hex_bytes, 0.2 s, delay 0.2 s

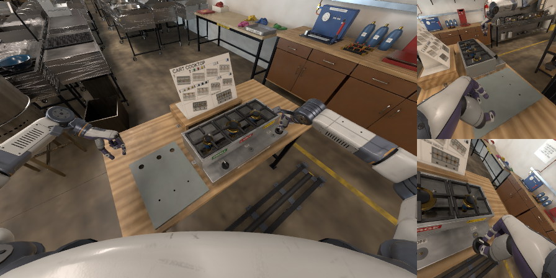R 370 522 482, 1 100 0, 24 -1 97, 2, tips 15 34 125, 16 56 126, 7 45 63, -10 42 56, -22 42 51. L -390 512 317, 24 87 -44, -88 0 -47, 17, tips 15 -24 124, 15 -69 126, 6 -43 74, -10 -40 66, -21 -39 60. Base. Head 0 52. Camera 1524, 0 79 62, 100 0 0

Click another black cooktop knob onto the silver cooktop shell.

800800800800800800FFF800800800800800800800800800800800800800800800800800800800800800D0680080080080080080080080080080080080080080080077F89E7AE800800
